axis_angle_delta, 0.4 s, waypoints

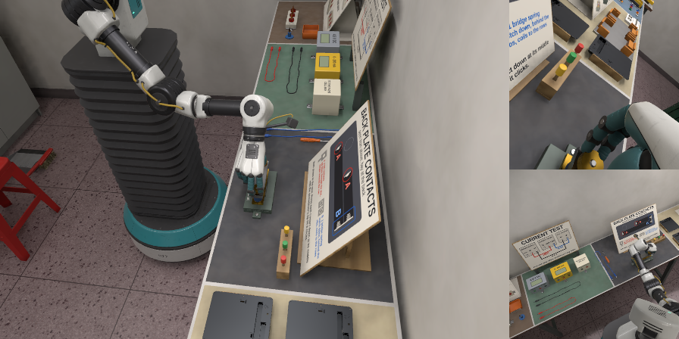R 538 -468 89, 1 -1 -100, -2 -100 1, 19, tips 14 32 123, 25 64 126, 3 67 126, -10 43 56, -22 42 51. Base. Camera 676 -1169 877, -14 69 -71, 99 15 -5

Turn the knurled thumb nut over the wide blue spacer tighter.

position: -0.1 0.2 -0.1; rotation: 0.00 0.04 -1.00 12.0; gripper: 0.0; thumb: 1.0 3.0 -1.4; index: -0.4 -2.1 -0.8; middle: 0.2 -2.2 -1.0; ring: 0.0 0.0 0.0; little: 0.0 0.0 0.0
base: 0.0 0.0 0.0
